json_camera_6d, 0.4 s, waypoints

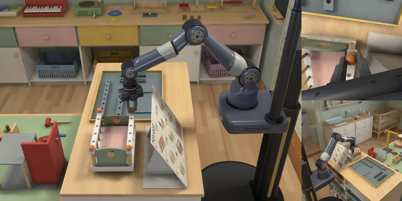R -93 42 1742, 3 81 58, 92 -25 31, 25. Base. Camera 1196, -2 -81 -58
{"arm": {"position": [-0.093, 0.042, 1.742], "rotation": [-0.392, -0.526, 0.755, 0.919, -0.247, 0.306], "gripper": 0.025}, "base": [0.000, 0.000, 0.000]}

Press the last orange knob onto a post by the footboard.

{"arm": {"position": [-0.092, 0.047, 1.746], "rotation": [-0.393, -0.526, 0.755, 0.919, -0.247, 0.306], "gripper": 0.000}, "base": [0.000, 0.000, 0.000]}
